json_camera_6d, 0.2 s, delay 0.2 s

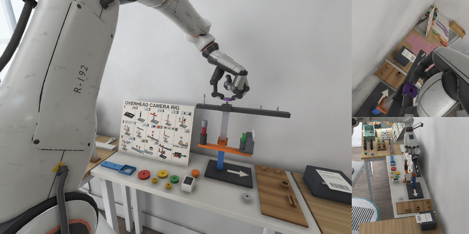R 210 -67 637, -1 94 33, 96 10 -28, 14, tips 25 42 155, 25 90 157, 9 64 89, -14 61 80, -31 59 73. Camera 481, 1 -95 -31
{"arm": {"position": [0.210, -0.067, 0.637], "rotation": [0.296, -0.311, 0.903, 0.955, 0.102, -0.278], "gripper": 0.014, "thumb": [0.025, 0.042, 0.155], "index": [0.025, 0.090, 0.157], "middle": [0.009, 0.064, 0.089], "ring": [-0.014, 0.061, 0.080], "little": [-0.031, 0.059, 0.073]}}

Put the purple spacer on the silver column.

{"arm": {"position": [0.210, -0.060, 0.640], "rotation": [0.295, -0.317, 0.901, 0.956, 0.103, -0.277], "gripper": 0.000, "thumb": [0.026, 0.056, 0.149], "index": [0.028, 0.075, 0.150], "middle": [0.009, 0.064, 0.089], "ring": [-0.014, 0.061, 0.079], "little": [-0.031, 0.059, 0.073]}}
